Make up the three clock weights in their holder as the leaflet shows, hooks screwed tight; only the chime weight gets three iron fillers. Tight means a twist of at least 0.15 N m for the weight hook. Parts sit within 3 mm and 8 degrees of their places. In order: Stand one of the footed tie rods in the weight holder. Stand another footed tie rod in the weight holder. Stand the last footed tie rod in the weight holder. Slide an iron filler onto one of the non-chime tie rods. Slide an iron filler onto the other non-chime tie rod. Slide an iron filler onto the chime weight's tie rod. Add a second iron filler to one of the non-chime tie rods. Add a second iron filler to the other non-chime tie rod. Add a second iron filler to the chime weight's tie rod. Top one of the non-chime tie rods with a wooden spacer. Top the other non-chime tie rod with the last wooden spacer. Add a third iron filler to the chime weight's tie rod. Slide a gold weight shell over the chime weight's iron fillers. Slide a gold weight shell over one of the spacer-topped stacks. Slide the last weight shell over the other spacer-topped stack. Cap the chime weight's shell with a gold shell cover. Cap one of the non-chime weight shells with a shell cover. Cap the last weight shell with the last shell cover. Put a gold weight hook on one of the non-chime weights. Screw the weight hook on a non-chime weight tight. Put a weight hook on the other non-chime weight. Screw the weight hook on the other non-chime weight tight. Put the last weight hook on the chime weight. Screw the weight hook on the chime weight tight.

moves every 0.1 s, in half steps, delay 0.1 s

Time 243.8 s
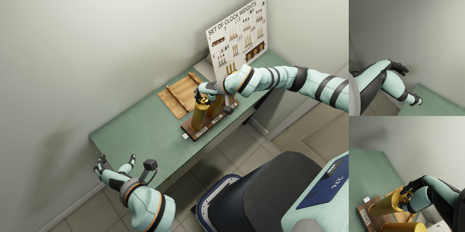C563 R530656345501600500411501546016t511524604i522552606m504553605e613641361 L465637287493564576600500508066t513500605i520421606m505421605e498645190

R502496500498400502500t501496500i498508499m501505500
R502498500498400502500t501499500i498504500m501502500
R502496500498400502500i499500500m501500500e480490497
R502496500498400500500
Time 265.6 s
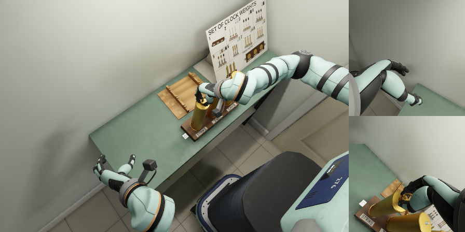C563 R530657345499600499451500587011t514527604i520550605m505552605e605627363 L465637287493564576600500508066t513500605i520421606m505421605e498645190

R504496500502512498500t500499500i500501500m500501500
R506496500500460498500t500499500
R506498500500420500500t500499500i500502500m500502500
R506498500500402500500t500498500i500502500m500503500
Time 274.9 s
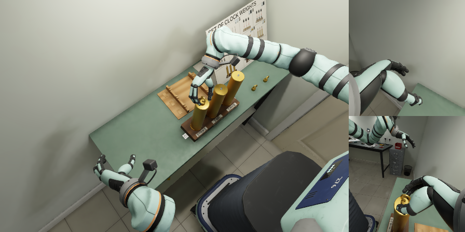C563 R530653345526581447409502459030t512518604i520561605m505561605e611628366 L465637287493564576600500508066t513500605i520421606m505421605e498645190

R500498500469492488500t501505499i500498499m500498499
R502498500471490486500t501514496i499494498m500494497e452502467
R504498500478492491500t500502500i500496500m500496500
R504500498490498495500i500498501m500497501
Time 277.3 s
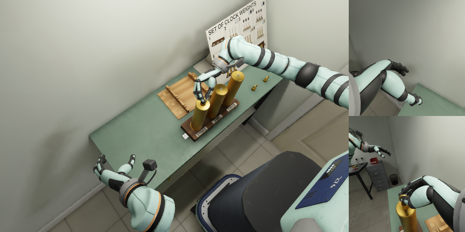C563 R531653345496562422400500505000t513538603i524543604m505545603e624643365 L465637287493564577600500508066t513500605i520421606m505421605e498645190

R506498496500538500500e540522494
R506496496500538500500
R506498494498538502500
R506498494498538502500
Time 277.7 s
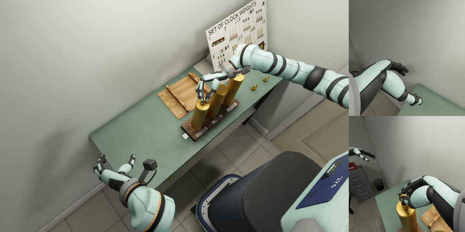C563 R530653345471562427407500537000t513538603i524544605m505546603e636648364 L465637287493564577600500508066t513500605i520421606m505421605e498645190

R506498494500536500500
R506498492500536500500
R504498492500538500500
R502498492500538502500t504519489i493488495m500489495e501536474
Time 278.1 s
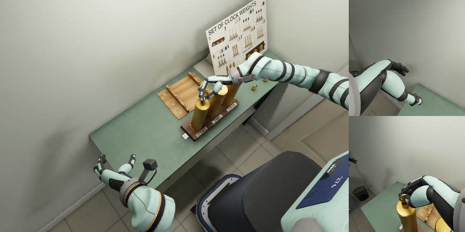C563 R530653344452562438421500561000t512544600i523542604m505546602e640651362 L465637287493564576600500508066t513500605i520421606m505421605e498645190

R504496492500538502500i494490495e496540468
R504496492498538500500e488538465
R504494494500538500500i495490495
R504494494500538502500t502519488
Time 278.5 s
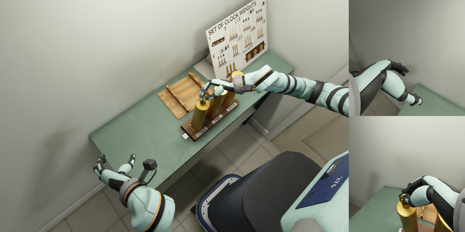C563 R530653344436562454442500582000t514544601i521540603m508546603e638660355 L465637287493564576600500508066t513500605i520421606m505421605e498645190

R502494494500538502500
R504494494500538500500
R504494494500530500500t501510495i497496499m498494498
Rt501500500i500501500m500499500
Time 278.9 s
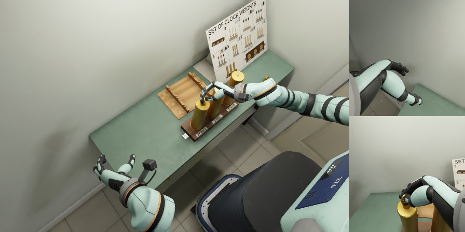C563 R530653344427562471463501593000t513544601i521540603m508546603e634665348 L465637287493564576600500508066t513500605i520421606m505421605e498645190

R504494498500504500500t500499500m500501500
Rt501498500i501501499m501501499
Rt502497500i501502499m500501499
R504494498t501496501i501503500m500501499
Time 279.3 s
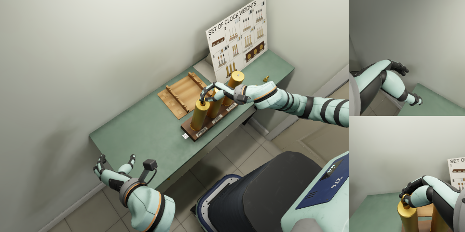C563 R530653344426562473467501594000t512544600i522542603m509549604e632667345 L465637287493564576600500508066t513500605i520421606m505421605e498645190

Rt501484503i501511501m500509500
Rt501474504i501515502m500516501
Rt502468503i500517502m497519501
Rt502467502m497511501
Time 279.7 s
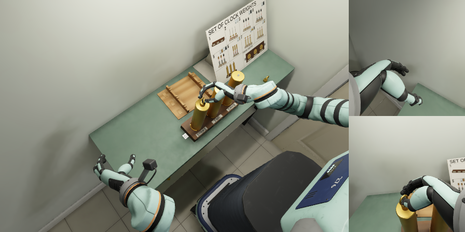C563 R530653345426562474467501594017t513531601i523556605m508564605e632667345 L465637287493564576600500508066t513500605i520421606m505421605e498645190

Rt501469501i498507500m497501500
Rt501471501i498503500m499495500
Rt501473500
Rt501475500i499501500
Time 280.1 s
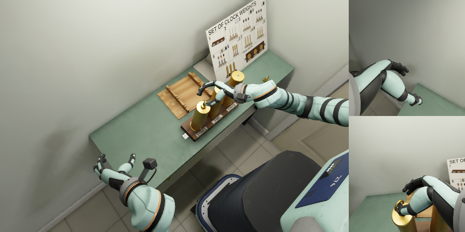C563 R530653345426562474467500595035t514517603i521563605m506564605e632667345 L465637287493564576600500508066t513500605i520421606m505421605e498645190

Rt500477499
Rt499479499
Rt499483499
Rt499487499
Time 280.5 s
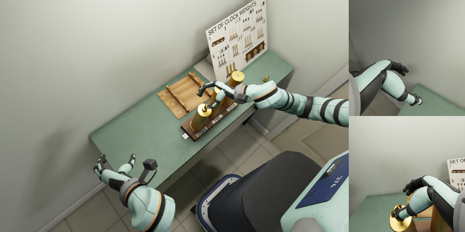C563 R530653344426562474467500594046t514505604i520564605m506564605e632667345 L465637287493564576600500508066t513500605i520421606m505421605e498645190

Rt499492499
Rt499496499
Rt499500499
Rt499502499
Rt499503499
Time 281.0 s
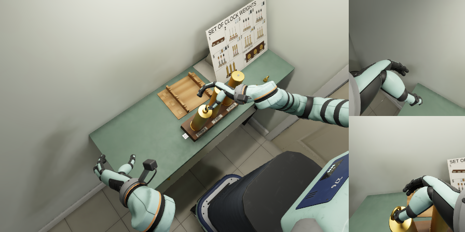C563 R530653344426562474467500594046t513505603i520564605m506564605e632667345 L465637287493564576600500508066t513500605i520421606m505421605e498645190

Rt499503499
Rt499504500
Rt499505500
Rt499505500
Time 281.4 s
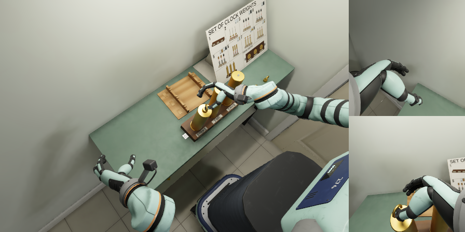C563 R530653344426562474467501594042t513510602i520564605m506564605e632667345 L465637287493564577600500508066t513500605i520421606m505421605e498645190

Rt498504500
Rt498504500
Rt498503501
hold
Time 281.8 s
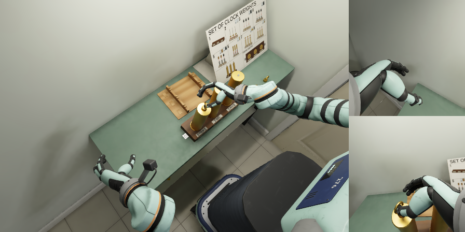C563 R530653344426562474467501594034t513517602i520564605m506564605e632667345 L465637287493564577600500508066t513500605i520421606m505421605e498645190

Rt498500501
Rt498499501
Rt497498501
Rt497497501
Rt497496501
R502500502t497495501
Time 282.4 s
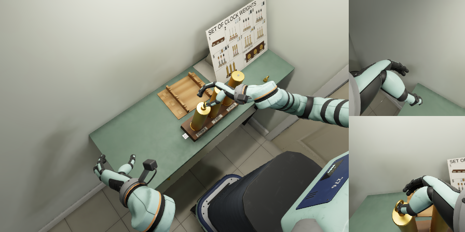C563 R530653344426562474467501594032t514519604i520564605m506564605e632667345 L465637287493564576600500508066t513500605i520421606m505421605e498645190

R502500504t496494501
R502500508
R501500510502500500500t496494500
R501500512t495495500
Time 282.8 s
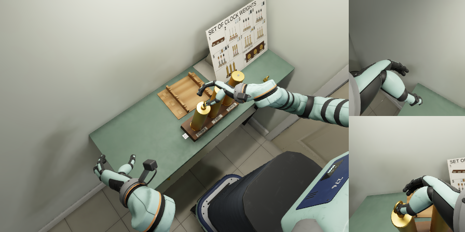C563 R530653346426562474467500594034t514517604i520564605m506564605e632666346 L465637287493564577600500508066t513500605i520421606m505421605e498645190

R499500514
R499500512t494496500
R499500512
R501500512
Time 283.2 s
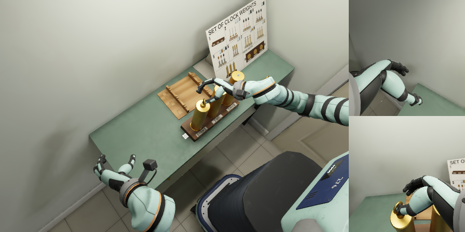C563 R529653349426562474467500594035t514516604i520564605m506564605e633665347 L465637287493564576600500508066t513500605i520421606m505421605e498645190

R501498510t494496500
R500498508t493495500
R502500506
Rt494496500
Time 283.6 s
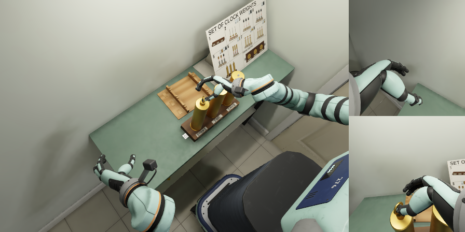C563 R529653351426562474467500594036t513515604i520564605m506564605e633665348 L465637287493564576600500508066t513500605i520421606m505421605e498645190

hold
R504500500
hold
Rt493498500
R506498500
R512496501
R516496501
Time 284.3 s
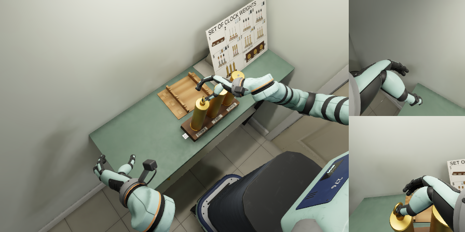C563 R529652351426562474467500594037t513514605i520564605m506564605e633665348 L465637287493564577600500508066t513500605i520421606m505421605e498645190

R520494501e515496511
R516492503500488502500t494499499e523486523
R508494504498472502500
R504494504496464502500
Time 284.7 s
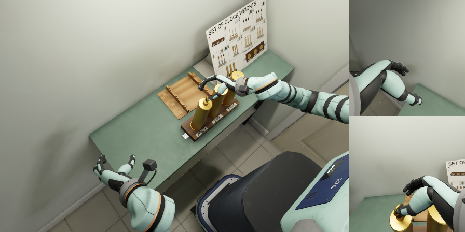C563 R532652351427561469461500592037t510514605i520564605m506564605e638662353 L465637287493564577600500508066t513500605i520421606m505421605e498645190

R504494502496462502500t501501500
R502494502498462504500t505502500
R500494500496462504500
R498496500496462504500
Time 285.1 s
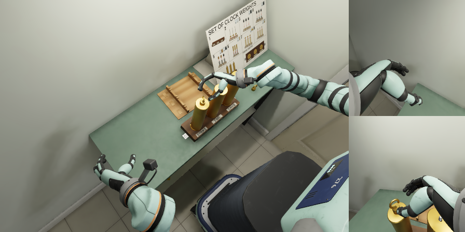C563 R532652351437559450439502580037t509514604i520564605m506564605e642656358 L465637287493564576600500508066t513500605i520421606m505421605e498645190

R498496500496462504500
R496496500496464502500
R496498498496464502500
R496498496496462504500
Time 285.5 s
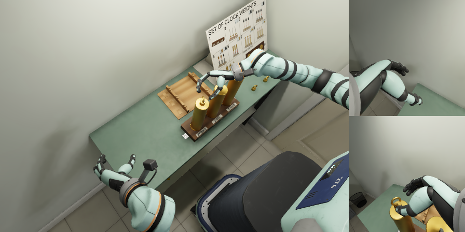C563 R531652350455556431417503556036t512515604i520564605m506564605e641648365 L465637287493564576600500508066t513500605i520421606m505421605e498645190

R494498494496462504500i500499500m500499500
R494498492496464504500t501501500
R497500490496464504500t501510499i499495500m500495499
R497500488498464502500t500503500i500497500m500498500
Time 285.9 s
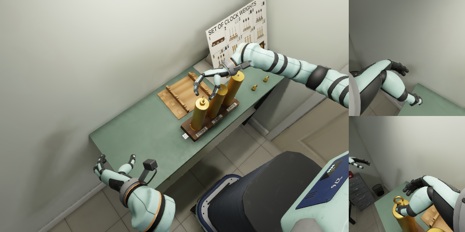C563 R530652349473553420406502534035t512515604i520563605m506563605e635647365 L465637287493564576600500508066t513500605i520421606m505421605e498645190

R497500486498464502500t501509498i499495499m500495499
R499502486496462502500t500498501i500500501m500501501
R501502486496464502500i500501501m500501501
R501500488498476502500
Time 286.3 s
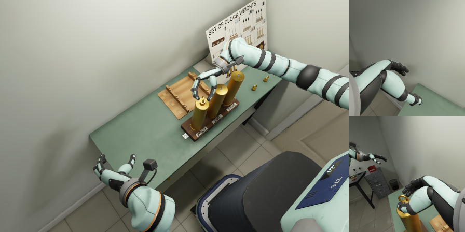C563 R530653346496551414400501505024t513522603i520559605m506559605e625645364 L465637287493564576600500508066t513500605i520421606m505421605e498645190

R502498494500490502500
hold
hold
Rt500502500i500497500m500498500
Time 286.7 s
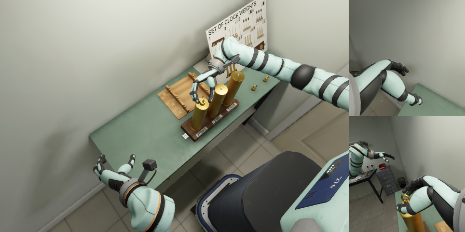C563 R530653344505550413400500494030t513518605i520560606m506561606e620643363 L465637287493564576600500508066t513500605i520421606m505421605e498645190

Rt500506500i500493500m500493500
Rt500506500m500494500
Rt500506500i500493500m500494500
Rt500505500i500495500m500494500
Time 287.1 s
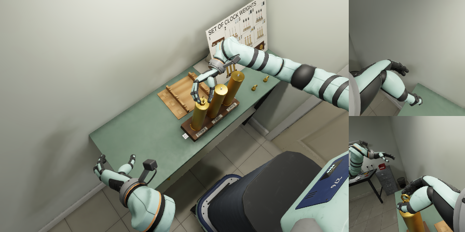C563 R530653344505550413400500494019t513523605i520554606m506555606e620643363 L465637287493564576600500508066t513500605i520421606m505421605e498645190

Rt500502499i500497499m500499499
Rt501510497i499494498m500495498
Rt500502500i500499500m500498500
Rt500507498i500496499m500496499
